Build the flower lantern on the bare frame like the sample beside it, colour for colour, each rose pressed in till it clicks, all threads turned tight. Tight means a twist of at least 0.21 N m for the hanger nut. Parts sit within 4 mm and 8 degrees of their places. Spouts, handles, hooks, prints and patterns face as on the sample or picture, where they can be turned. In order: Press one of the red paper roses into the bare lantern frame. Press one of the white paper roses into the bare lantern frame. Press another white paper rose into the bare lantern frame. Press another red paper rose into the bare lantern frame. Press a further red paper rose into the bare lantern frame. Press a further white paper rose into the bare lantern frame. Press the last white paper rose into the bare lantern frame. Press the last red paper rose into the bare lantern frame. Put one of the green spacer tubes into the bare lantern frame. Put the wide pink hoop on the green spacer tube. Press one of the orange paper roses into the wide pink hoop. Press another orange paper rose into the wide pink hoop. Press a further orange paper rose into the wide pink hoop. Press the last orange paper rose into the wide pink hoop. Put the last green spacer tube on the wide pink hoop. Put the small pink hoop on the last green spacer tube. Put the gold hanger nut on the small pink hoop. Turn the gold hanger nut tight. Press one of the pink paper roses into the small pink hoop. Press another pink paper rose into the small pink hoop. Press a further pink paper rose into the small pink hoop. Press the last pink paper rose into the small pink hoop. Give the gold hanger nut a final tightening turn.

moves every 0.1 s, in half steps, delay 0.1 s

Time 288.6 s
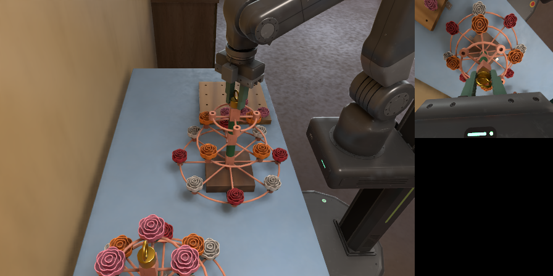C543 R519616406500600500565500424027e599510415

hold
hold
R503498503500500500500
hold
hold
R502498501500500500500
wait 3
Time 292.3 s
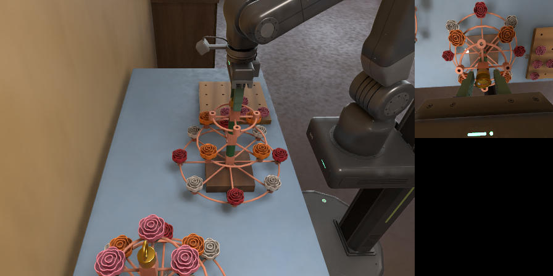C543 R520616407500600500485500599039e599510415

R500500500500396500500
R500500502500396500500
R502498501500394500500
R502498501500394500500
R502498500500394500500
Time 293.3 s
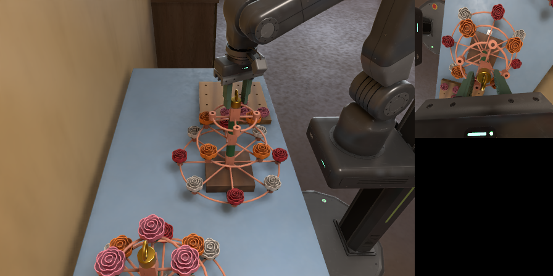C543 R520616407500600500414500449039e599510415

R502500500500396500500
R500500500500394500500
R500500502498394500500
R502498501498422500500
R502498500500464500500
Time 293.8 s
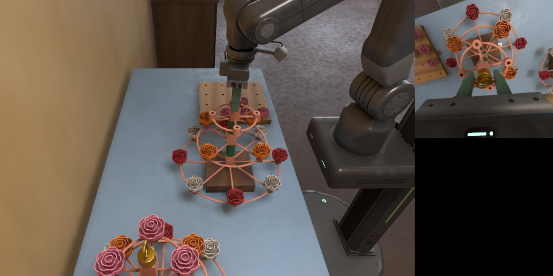C543 R520616407500600500494500400039e599510415

hold
R500500500500500500479
hold
hold
hold
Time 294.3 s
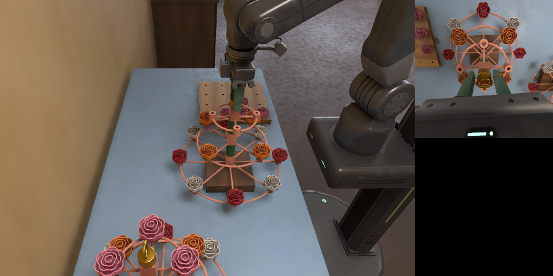C543 R520616406500600500510500401029e599510415

hold
hold
R503500503500542500500
R503500503502586500500
R503500503502606500500
R503500503502608500500
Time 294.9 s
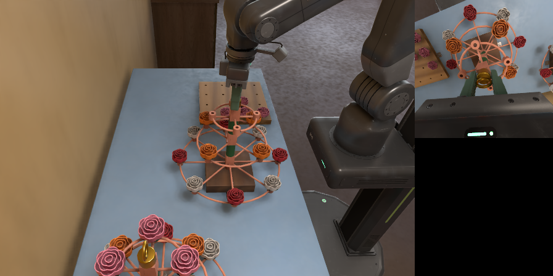C543 R520616406500600500471500404029e599510415

R503500503502606500500
R503500503502606500500
R503500503502606500500
R503500503500608500500
R503500503500608498500
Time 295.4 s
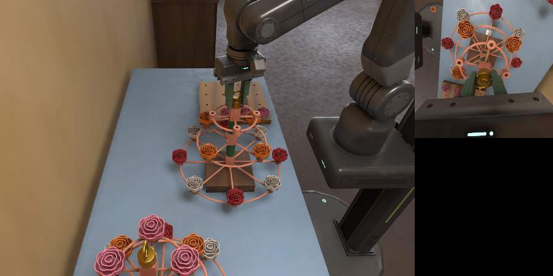C543 R520616406500600500404500470029e599510415

R503500503500606498500
R503500503500606500500
R503500503500608500500
R503500503500608500500
R503500503500606500500
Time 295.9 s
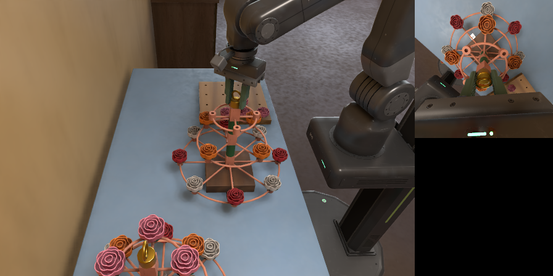C543 R520616406500600500422500563029e599510415

R503500503500606500500
R503500503500608500500
R503500503500608500500
R503500503500606500500
R503500503500606500500
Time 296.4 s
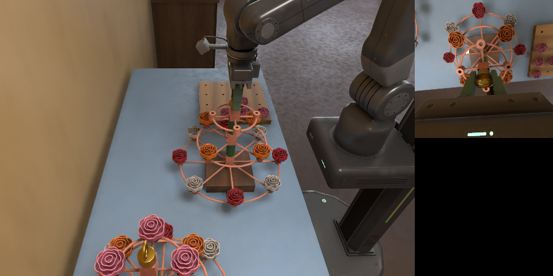C543 R520616406500600500509500600029e599510415

R503500503500608500500
R503500503500608500500
R503500503500606500500
R503500503500606500500
R503500503500608500500
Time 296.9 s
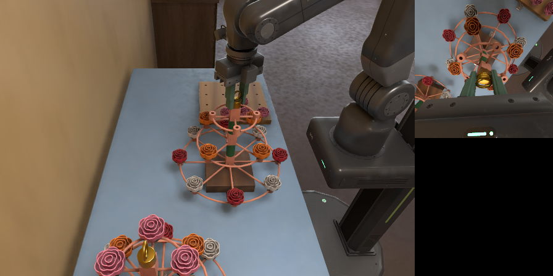C543 R520616406500600500587500549029e598510415

R503500503500608500500
R503500503500606500500
R503500503500606500500
R503500503500608500500
R503500503500608500500
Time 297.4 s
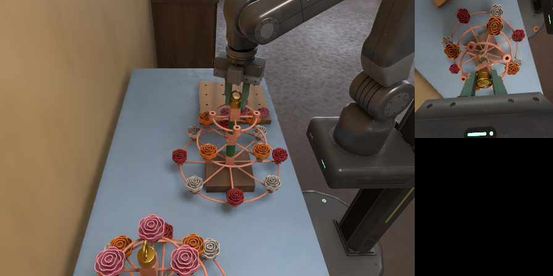C543 R520616406500600500589500455029e598510415

R503500503500600500500
R503500503500564500500
hold
hold
hold
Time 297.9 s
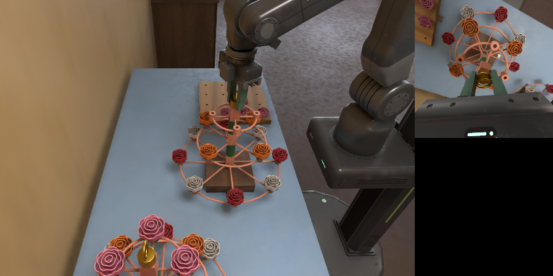C543 R520616406500600500551500414029e598510415

R502498501
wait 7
R502498501500500500510
hold
hold
hold
R500500500500490500500
R500500502500454500500
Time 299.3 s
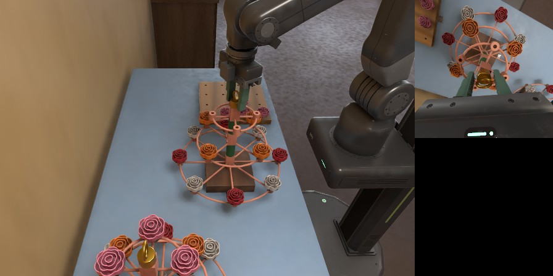C543 R520616406500600500551500414039e599510415

R500500502500416500500
R502500501500398500500
R502500501500394500500
R502500501500394500500
R500498500500394500500
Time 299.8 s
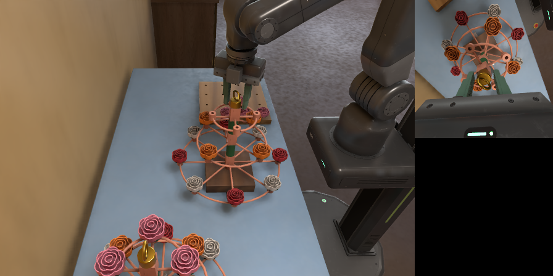C543 R520616407500600500595500468039e598510415

R500498500500394500500
R502500500500394500500
R502500501498394500500
R502498501498396500500
R500498500500396500500
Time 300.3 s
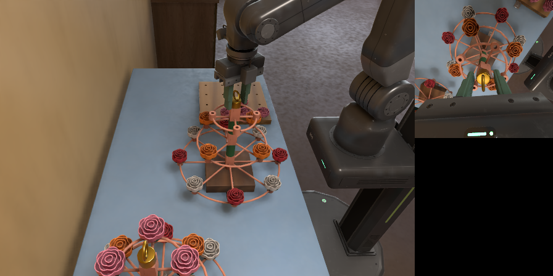C543 R520616407500600500579500561039e599510415

R500500500500394500500
R502500500500394500500
R502500501500394500500
R502498501500394500500
R500500500500394500500
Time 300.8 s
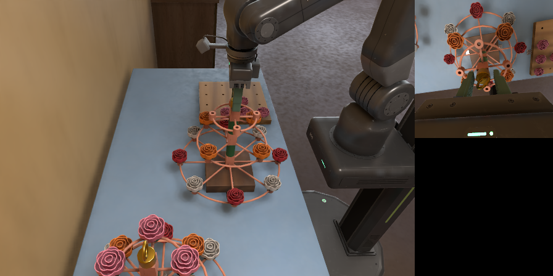C543 R520616407500600500494500600039e599510415

R500500500500394500500
R502500500500394500500
R502498501500396500500
R502498501500396500500
R500498500500394500500
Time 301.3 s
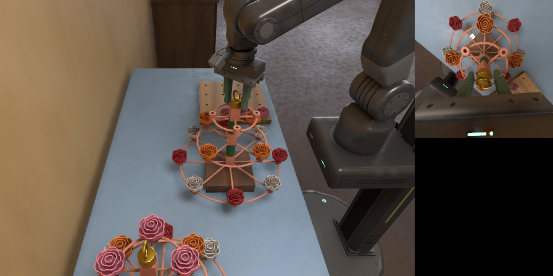C543 R520616407501600500414501551039e598510415

R500500500500394500500
R502500500500394500500
R502500501500394500500
R502498501498394500500
R500498502498394500500
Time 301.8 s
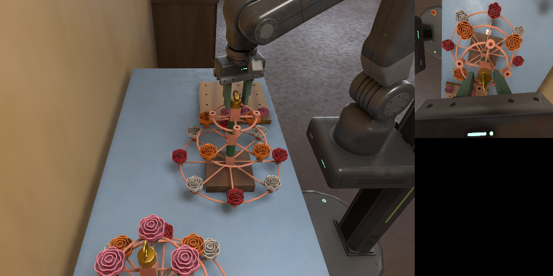C543 R520616407501600500410501457039e598510415

R500498500500394500500
R500500500500396502500
R502500500500396500500
R502500501500404500500
R500500500500442500500
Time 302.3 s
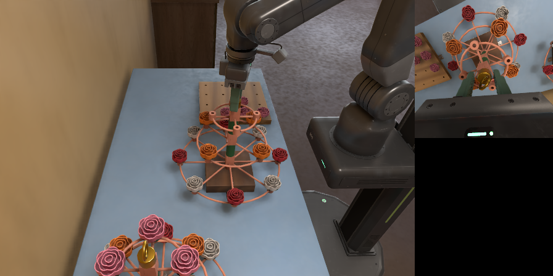C543 R520616407500600500484500401039e598510415

R502498501500480500500
R502498501
R502498501500500500479
R500500500
hold
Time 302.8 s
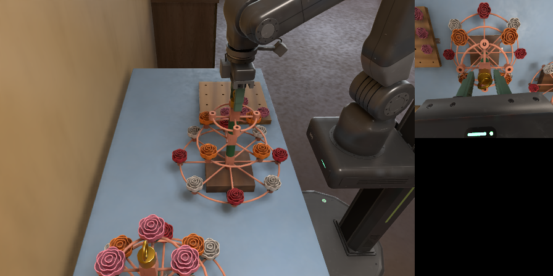C543 R520616407500600501511500401039e599510415

hold
hold
hold
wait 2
R501498504500544502500
R501498504500588502500
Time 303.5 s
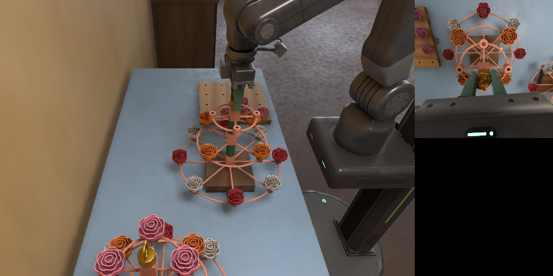C543 R520616406500600500511500401027e598510415

R501498504500604502500
R501498504500606502500
R501498504500608502500
R501498504500608502500
R501498504502606501500
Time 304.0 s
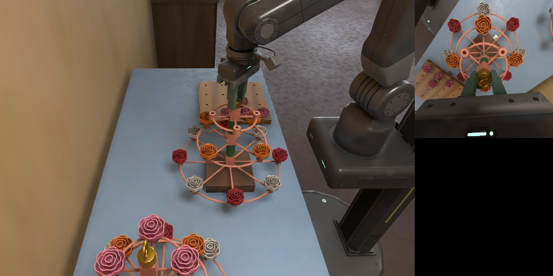C543 R520616406500600500429500429027e598510415

R501498504502602501500
R501498504502578501500
R501498504502552500500
R501498506502540500500
R501498506502538500500
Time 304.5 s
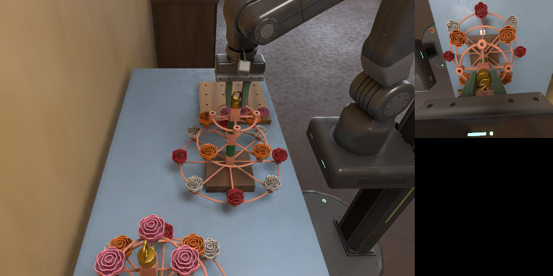C543 R520616406500600500400500498027e598510415

R501498506502536500500
R501498504502540500500
R501498504502564500500
R501498504502590500500
R501498506502604500500
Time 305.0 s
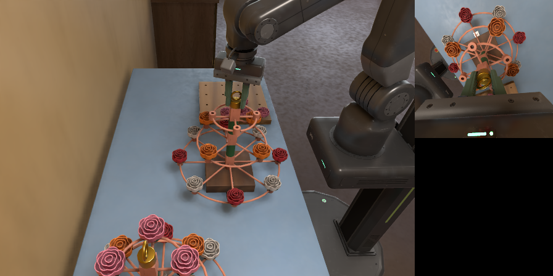C543 R520617406500600500408500539027e598510415

R501498506502608500500
R501498504502608500500
R503498503502608500500
R503498503501606498500
R503498503500606498500
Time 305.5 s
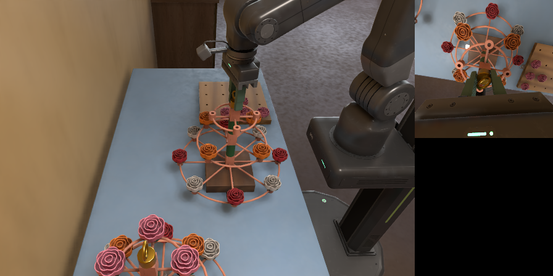C543 R520617406500600500479500598027e598510415

R503498503500608500500
R503498503500604500500
R503498503500578500500
R503498503500552500500
R503498503500540500500
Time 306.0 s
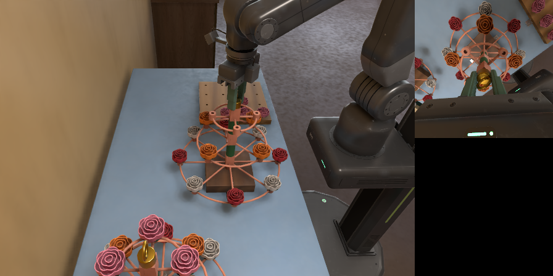C543 R520617406500600500563500578027e598510415

R503498503500536500500
R503498503500536500500
R503498503500540500500
R503498503500564500500
R501498504500590500500
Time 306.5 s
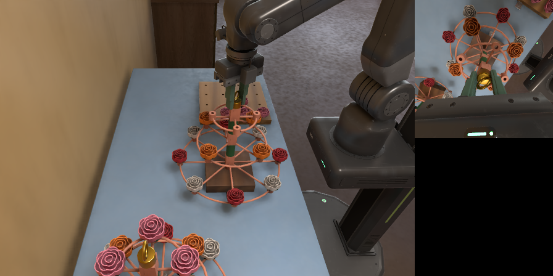C543 R520617406500600500586500551027e598510415

R501498504500604500500
R500498502500608500500
R500498502500608500500
R500498502500608500500
R501498504500606500500
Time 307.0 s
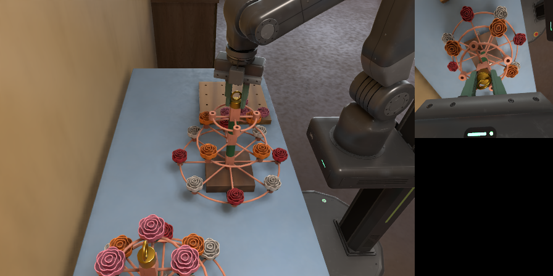C543 R520617406500600500593500464027e598510415

R501498504500600500500
R501498504500564500500
R501498504500524500500
hold
hold
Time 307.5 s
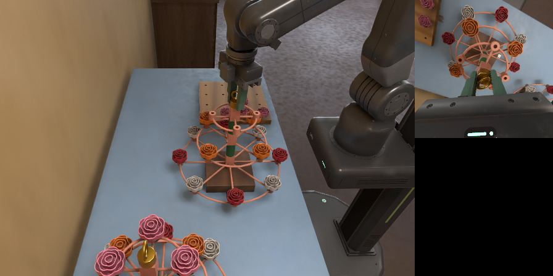C543 R520617406500600500551500414027e598510415

R500500502
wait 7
R500500502500500500512
hold
hold
hold
R502498500500490500500
R502498500500452500500
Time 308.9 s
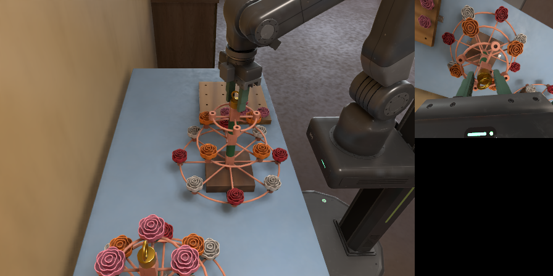C543 R520617407500600500551500414039e598510415

R500498502500416500500
R500498502500398500500
R500498502500394500500
R502500501500394500500
R502500501500394500500
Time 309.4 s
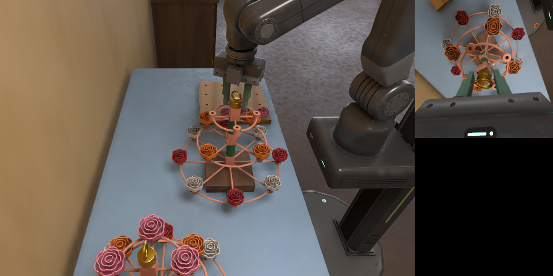C543 R520616407500600500595500468039e598510415

R502500500500394500500
R502498500500394498500
R502498500500394498500
R500500502500394500500
R500500502498394500500
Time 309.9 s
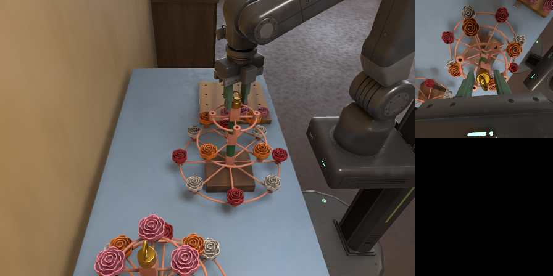C543 R520616407501600500579500561039e598510415

R502498500500394500500
R502498500500394500500
R502500500500394500500
R500500502500394500500
R500500502500392500500
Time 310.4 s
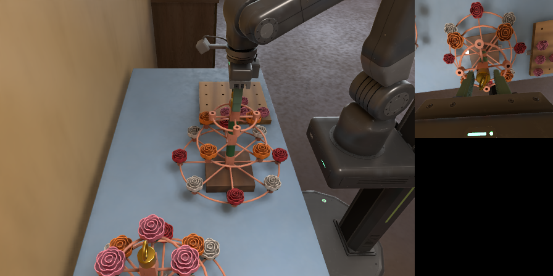C543 R520617407500600500493500600039e598510415

R500498502500394500500
R502498500500394500500
R502500500500394500500
R502500500500394500500
R500500502500394500500
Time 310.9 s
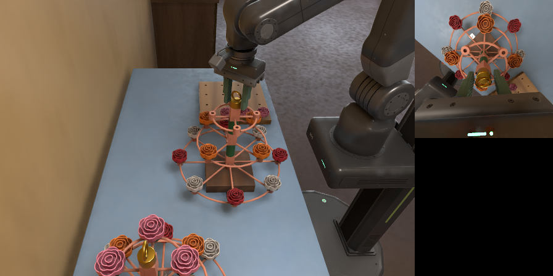C543 R520617407500600500413500550039e598510415

R500498502500394500500
R502498500500394500500
R502498500500394500500
R502500501500394500500
R500500502500404500500
